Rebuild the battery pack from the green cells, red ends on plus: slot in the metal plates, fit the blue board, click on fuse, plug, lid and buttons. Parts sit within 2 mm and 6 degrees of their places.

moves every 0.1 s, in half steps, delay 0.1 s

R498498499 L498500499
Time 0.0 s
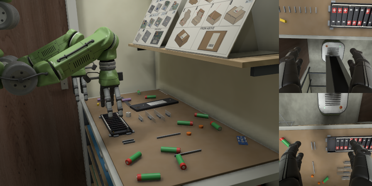C514 R468573475500600500469500595126t518426647i518574647m482574647r482426647e404533438 L426573534500600500531500405126t518574647i518426647m482426647r482574647e354535522

R497498497t500506500i500494500m500494500r500506500 L498498499500498500500
R493498497501500496500t500512500i500489500m500489500r500511500 L498498499500496500500
R482496488502500491500t500511500i500489500m500489500r500511500 L496498499500490497500
R468492476504500485500t500509499i500490499m500490499r500510499 L494496498501482496500
R450488463506500479500t500506500i500490500m500490500r500510500 L494492498502468494500
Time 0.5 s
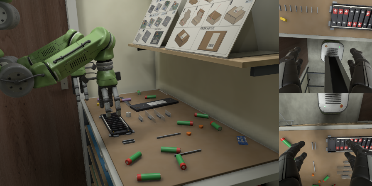C514 R466573474504600501469500595108t518438647i518562647m482562647r482438647e401534437 L426573534501600500536499407126t518574647i518426647m482426647r482574647e353536522

R432484450509500473500t500505500i500496500m500496500r500504500 L494490495502454491500
R424480444509500473500t500505500i500496500m500496500r500504500 L494488495500440487500
R423480443509500476500t500502501i500488500m500488500r500512500 L493486497500432484500
R433482449505500484500t500522500i500459495m500459495r500541495 L494486498498428486500
R449486461503500490500t500501500i500501500m500501500r500499500 L494488498496426486500
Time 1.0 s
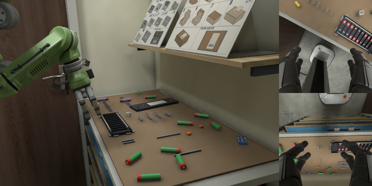C514 R449568461526596509469500595086t518446647i518548647m482548647r482452647e376541422 L424570534510599503575494434126t518574647i518426647m482426647r482574647e350541522

R469492475 L495488496494424485500e481514498
R483498486500500497500t500490499e483494492 L495488496491424485500e480510499
R492500494 L495486496490422484500
L494486498487422484500e486514499
L494486498487424484500
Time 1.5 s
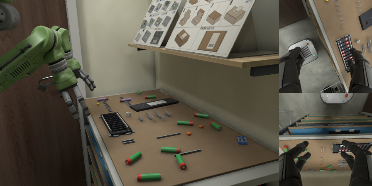C514 R443567456530595510469500595089t518447647i518552647m482552647r482448647e365541416 L423567533521598507598479497126t518574647i518426647m482426647r482574647e346546521

Re502498501 L494488498484426485500e486508502
L495486496483426486500e486504502
L495486496481424485500
L494486495481424485500e489506501
L495486496478426485500e487502503
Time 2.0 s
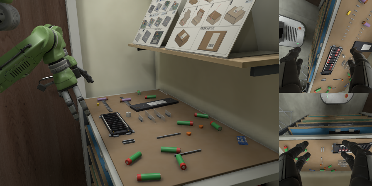C514 R443567456530595510469500595090t518447647i518553647m482553647r482447647e365541416 L422563532529595509574471561126t518574647i518426647m482426647r482574647e342548521

L495486496477426487500
Re500498500 L495488496476426486500e493506502
L495486496476426486500
L494486498477428487500e492500501
L494486498477434487500e493498502
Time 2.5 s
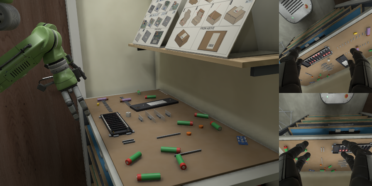C514 R443567456529595510469500595090t518447647i518553647m482553647r482447647e365540415 L421560531535593511517482597126t518574647i518426647m482426647r482574647e340550522

L495490496478442490500e492496501
L497492497482452491500e496498502
L498492499487464494500
L498496499491478495500
L500498500496488499500
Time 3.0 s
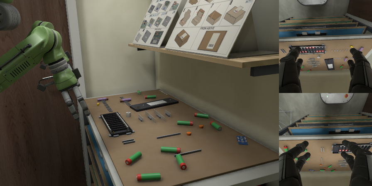C514 R443567456530595510469500595090t518447647i518553647m482553647r482447647e365540415 L420557531537592512473498596126t518574647i518426647m482426647r482574647e339549522

hold
hold
hold
L498500499498500499500
hold
hold
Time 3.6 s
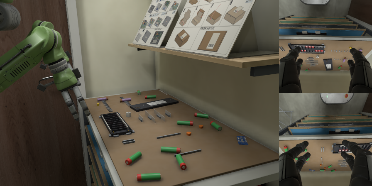C514 R443567456530595510469500595090t518447647i518553647m482553647r482447647e365540415 L420557531537592512469500595126t518574647i518426647m482426647r482574647e339549522

hold
B505501500
B517503500
L503500503 B532505501
B543507501
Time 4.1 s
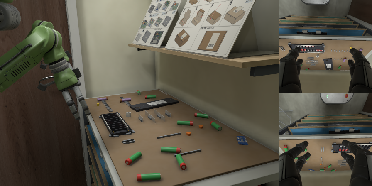C514 R444566457530595510469500595090t518447647i518553647m482553647r482447647e367540417 L421557531538592512469500595126t518574647i518426647m482426647r482574647e341550524

B545508501
B538507501
B522504501
L482494493501500498500
hold
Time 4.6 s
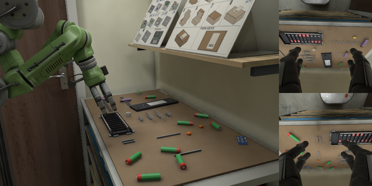C514 R465568468528595509469500595090t518447647i518553647m482553647r482447647e384540426 L442558543536593511469501595126t518574647i518426647m482426647r482574647e358550532

L482492488
hold
hold
hold
hold
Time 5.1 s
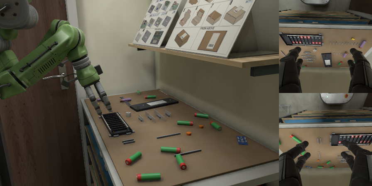C514 R461566466530595510469500595090t518447647i518553647m482553647r482447647e384540425 L438557540538592512469500595126t518574647i518426647m482426647r482574647e357550532

hold
hold
L493498497
Rt500505500i500498500m500498500r500502500 Lt500497500i500503500m500503500r500497500
R503502503500498500500t500510500i500492500m500492500r500508500 L505500504t500492500i500509500m500509500r500491500
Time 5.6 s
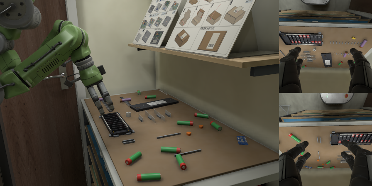C514 R462567467529595510469500595090t518447647i518553647m482553647r482447647e384540426 L439557541537592512469500595126t518574647i518426647m482426647r482574647e358550532

R507502508497494500500t500513500i500489500m500489500r500511500e512508504 L508502509499500502500t500488500i500512500m500512500r500488500
R512506517496488502500t500508500i500489500m500489500r500511500e525514510 L514508521499500504500t500490500i500511500m500511500r500489500
R517510527492478504500t500504500i500488500m500488500r500512500e540516517 L521514535498500506500t500492500i500511500m500511500r500489500
R526514541489466504500t500503500i500488500m500488500r500512500e556512527 L533518552498500509500t500494500i500511500m500511500r500489500
R534518556485454506500t500506500i500488500m500488500r500512500 L544524569497500510500t500495500i500511500m500511500r500489500
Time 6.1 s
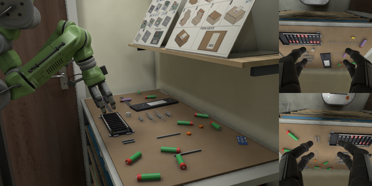C514 R464568470528596509460503592064t518460647i518540647m482540647r482460647e389542428 L441559545535593511469500595103t518560647i518441647m482441647r482559647e361549531

R543524571482442506500t500511500i500488500m500488500r500512500 L555530585496500515500t500494500i500511500m500511500r500489500
R551528580481434508500t500512500i500487500m500487500r500513500 L560536597495500516500t500493500i500511500m500511500r500489500
R555532585484430507500t500512500i500487500m500487500r500513500 L554540605496500517500t500492500i500511500m500511500r500489500
R553534587485428509500t500512500i500494500m500494500r500506500 L543544609495500519500t500491500i500512500m500512500r500488500
R551536587487426510500t500511500i500494500m500494500r500506500 L523546611495498519500t500491500i500512500m500512500r500488500
